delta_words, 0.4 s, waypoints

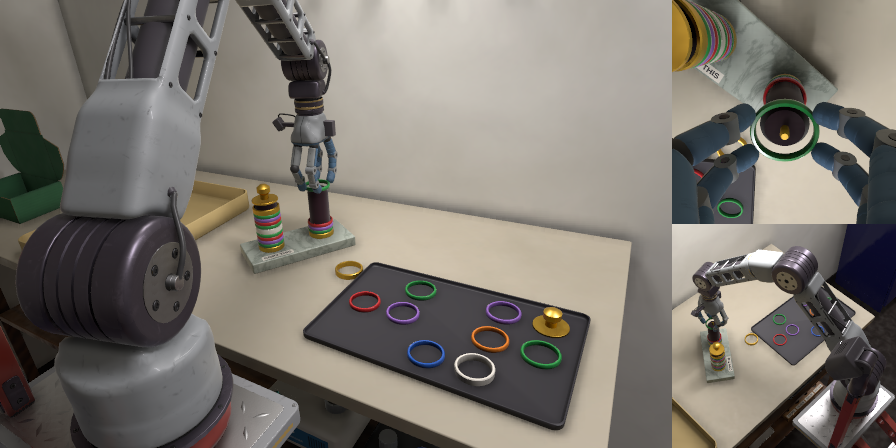R -70 371 982, 0 100 -1, 42 1 91, 43, tips 19 -29 146, 18 30 146, -18 31 147, -18 -30 146. Base. Camera 524, -3 44 90, 100 7 0

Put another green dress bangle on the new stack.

R down 63 tipaway 0 close 15t500502499i500496499m500496499r500503499 B500500500
